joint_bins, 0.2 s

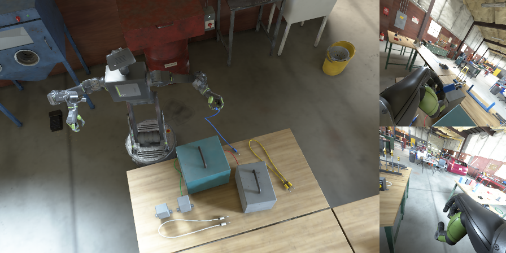R joints 51 78 -11 137 71 -90 72, 403 -300 367, 34 24 -91, 91 -34 25, 16, tips 17 25 106, 17 68 107, 6 44 74, -10 40 66, -21 39 59. L joints -20 73 62 113 40 -70 103, 429 603 463, 93 -1 -37, -8 -98 -18, 0, tips 16 -36 106, 19 -54 108, 6 -45 62, -10 -43 55, -22 -42 51. Torso joints 476. Base. Camera 1454 440 2040, -51 -1 -86, 8 99 -6

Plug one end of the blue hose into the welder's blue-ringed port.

128 128 128 128 128 128 128 42 128 128 128 128 128 128 128 128 128 128 128 128 128 128 128 128 128 128 128 128 128 128 1 128 128 128 128 128 128 128 128 128 128 128 128 128 128 128 128 128 128 128
